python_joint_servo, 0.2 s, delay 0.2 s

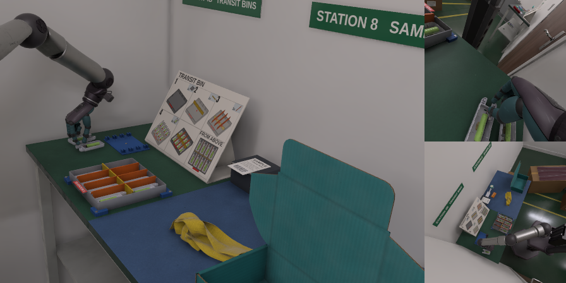R joints -42 82 -22 45 -141 -88 18, 487 333 37, 6 0 -100, -100 -2 -6, 1, tips 15 36 125, 16 59 126, 7 44 74, -10 41 66, -21 39 59. Torso joints 833. Base. Camera -36 -1140 651, 56 74 -37, 81 -59 5
arm.servo_j([-0.733, 1.435, -0.388, 0.786, -2.461, -1.531, 0.320])
arm.gripper.move(0.001)
arm.move_thumb(0.015, 0.036, 0.125)
arm.move_index(0.016, 0.059, 0.126)
arm.move_middle(0.007, 0.044, 0.074)
arm.move_ring(-0.010, 0.041, 0.066)
arm.move_little(-0.021, 0.039, 0.059)
torso.move(0.833)
base.move(0.000, 0.000, 0.000)

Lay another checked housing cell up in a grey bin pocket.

arm.servo_j([-0.734, 1.438, -0.390, 0.789, -2.458, -1.521, 0.310])
arm.move_index(0.015, 0.059, 0.126)
arm.move_ring(-0.010, 0.040, 0.065)
